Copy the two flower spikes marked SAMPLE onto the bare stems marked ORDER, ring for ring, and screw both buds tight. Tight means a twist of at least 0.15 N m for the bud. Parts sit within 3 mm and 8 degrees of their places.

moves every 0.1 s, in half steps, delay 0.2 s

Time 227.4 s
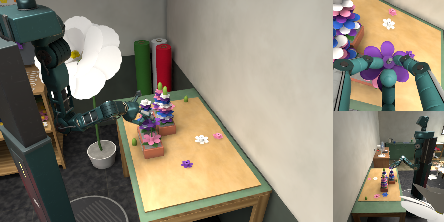C534 R477699519572566521518511402023t500481645i517510657m519489599e381688509

R502570498
R502550498
R500526500
hold
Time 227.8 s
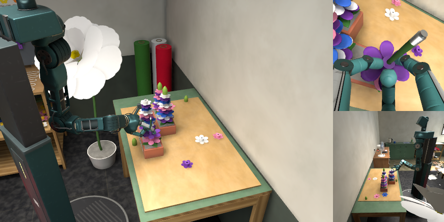C534 R477715519573565520518509402023t500481644i517510657m519489599e376688510

hold
hold
Rt500493502i504502500
Rt500493500
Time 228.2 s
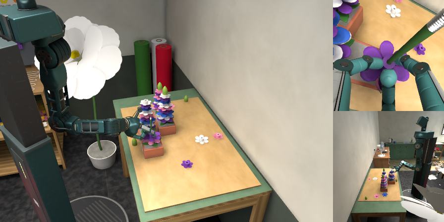C534 R477719519573565519518509402023t500481644i517510657m519489599e375688510

Ri504502500
Rt500499499i504502499
R500500500t500503500i504502499
Ri504502499
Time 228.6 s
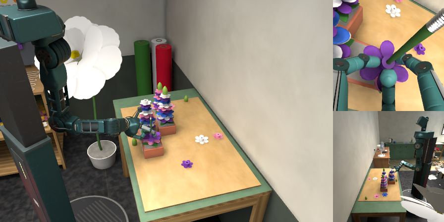C534 R477719519573565519518509402030t500474644i520512657m519489599e375688510

Rt500503500i504502499
Ri504502499
Ri504502499
Ri503501499
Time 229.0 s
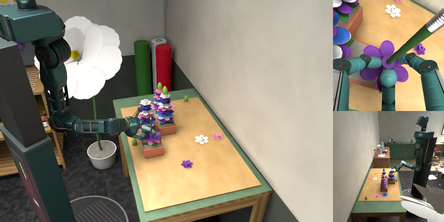C534 R477719519573565519518509402031t500478644i524514655m519489599e375688510

Ri501500498
Ri499500498
R498496498i498499498
R490482488
R485464472502498500500
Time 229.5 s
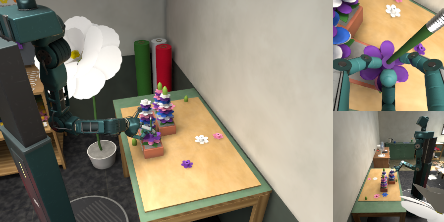C534 R477719519573565519518509402032t500478644i526515653m519489599e375688510

R490444449502494500500
R508432432502490500500
R550440429502482502500
R593456438501478504500
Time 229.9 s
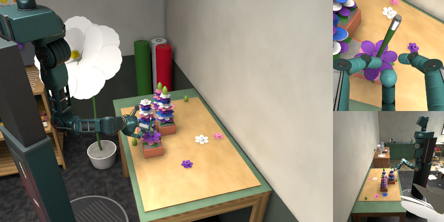C534 R475710512573565522520510403032t500478644i525515652m519489599e377688511

R621472470503476507500
R627484508503476507500
R622494542503480507500
R616502561503486505500
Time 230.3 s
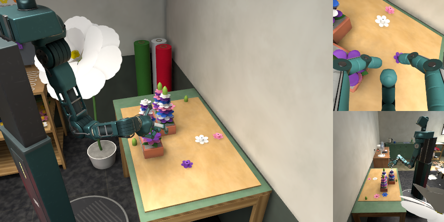C534 R494702502566567534535513407032t500478644i525515652m519489599e403687498

R609508576504496503500
R603514583504504503500
R598518590504508503500
R593522593502510502500
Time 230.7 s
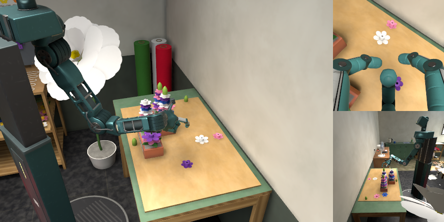C534 R517703515561568541542517411032t500478644i525515652m519489599e426679494

R583524591500512500500
R573526583498510500500
R556522565498508500500
R538516543
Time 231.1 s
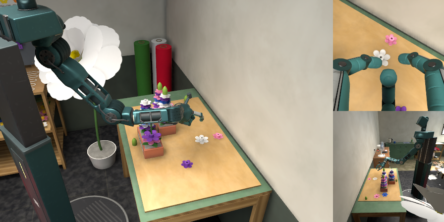C534 R534706532561569538536518409032t500478644i525515652m519489599e440671501

R518510520
R505504507
hold
hold
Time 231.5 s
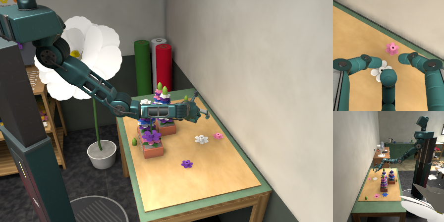C534 R543710542562569536533518407032t500478644i525515652m519489599e447664506

R500504500
R500516500e498516500
R500530500e498534500
R500544500e498546500
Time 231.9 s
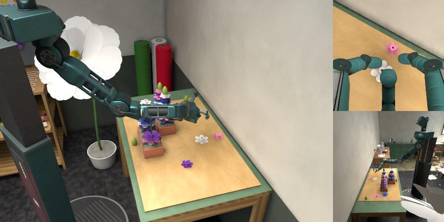C534 R543710542563569536533518407032t500478644i525515652m519489599e447664506

R500554500e500546500
R500556500e500544500
R500550500e500544500
R500544500e500544500
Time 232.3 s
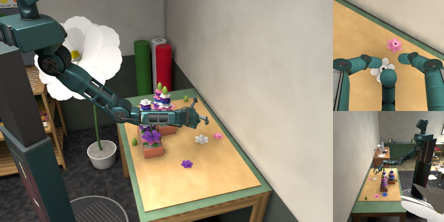C534 R543721542563569536533518407032t500478644i525515652m519489599e447672506

R500542500e500544500
R500542500e498544500
R500542500e498546500
R500534500e498548500
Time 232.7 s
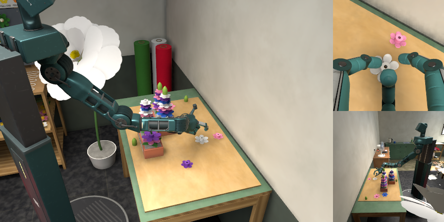C534 R543730542563569536533518407032t500478644i525515652m519489599e447681506

R500520500e498536500
Re498514500
hold
hold
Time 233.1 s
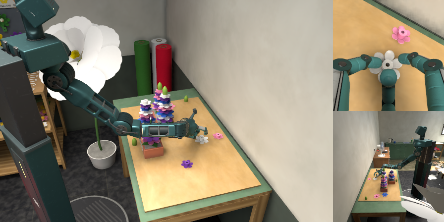C534 R543736542563569536533518407032t500478644i525515652m519489599e447691506

hold
hold
R502518498
R505536497
R502542498
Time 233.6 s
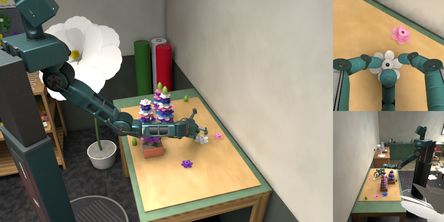C534 R543736542563569536533518407032t500478644i525515652m519489599e447691506

R502538498
R500524500
hold
hold
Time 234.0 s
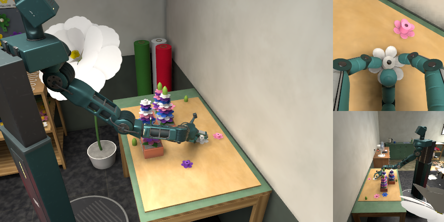C534 R544743541563569536533518407032t500478644i525515652m519489599e450688505

hold
Rt500502500i496498501
hold
Ri496498501
Ri496498501
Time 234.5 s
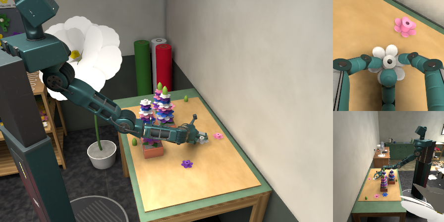C534 R544744541563569536533518407031t500478644i525515652m519489599e451687505

Ri496498501
Ri496498501
Ri496498501
Rt500501499i496498501
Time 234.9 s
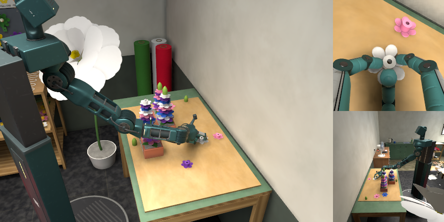C534 R544744541563569536533518407027t500480644i521512654m519489599e451687505

Rt500500499
Rt500499499i496497500
Ri494497499
Rt500499499
Rt500501498
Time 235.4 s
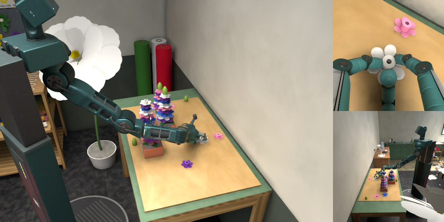C534 R544744541563569536533518407026t500480644i519511656m519489599e450687505

R500494500t500503498e498494502
R500482500e498482500
R500466500e496470501
R500454500e494466501
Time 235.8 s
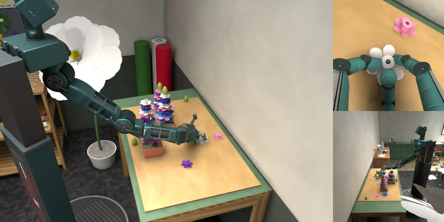C534 R544744541563569536533518407024t500479642i517510656m519489599e450687505

R498452500t500502502e494466501
R500456500t500503501e496464501
R500460500t500504501e498464500
R502462500t500504499e498462500
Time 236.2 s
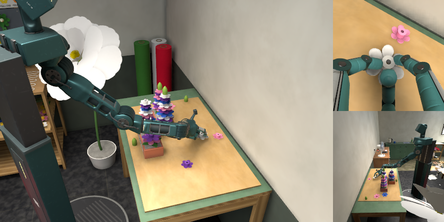C534 R544737541563569536533518407024t500480642i517510656m519489599e450681505

R500464500t500504498e498462500
R500464500t500501498e500460500
R500462500e498462500
R500462500e498462500
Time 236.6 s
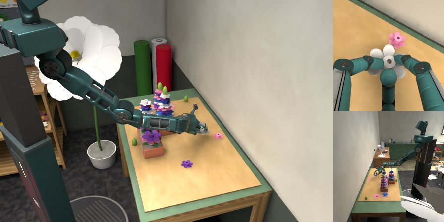C534 R544729541563569536533518407024t500482644i518510657m519489599e450673505

R500462500e498462500
R500464500e498462500
R500464500e500462500
R500462500e498462500
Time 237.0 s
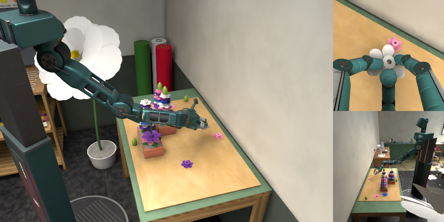C534 R544720541563569536533518407024t500481643i518510657m519489599e450665505

R500462500e498462500
R500468500e500460500
R500482500e504460501
Re504474501
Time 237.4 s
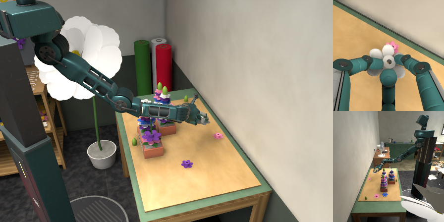C534 R544712541563569536533518407024t500481643i518510657m519489599e450657505

hold
R500500500
hold
hold
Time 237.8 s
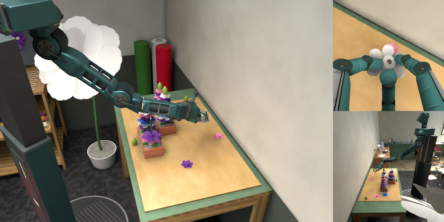C534 R544710541563569536533518407024t500481643i518510657m519489599e451652505

R479488494500492498500
R456474485502484498500
R432462474502482498500
R419450467502484498500
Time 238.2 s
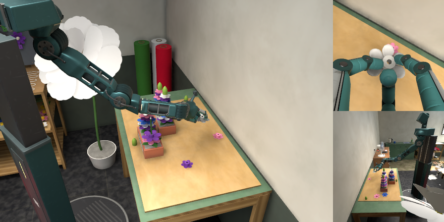C534 R541708540562569538537518409024t500481643i518510657m519489599e449654505

R409446465
R403444466500500500500
R397444466500506500500
R389440465500512500500
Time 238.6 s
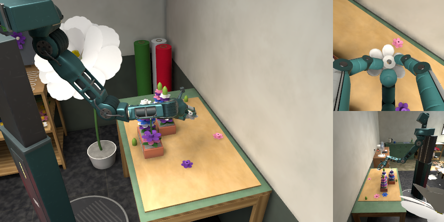C534 R527699535559568544544518412024t500481643i518510657m519489599e435665501

R383440463500518500500
R377444464502522500500
R378458467502524498500
R381478471502526498500
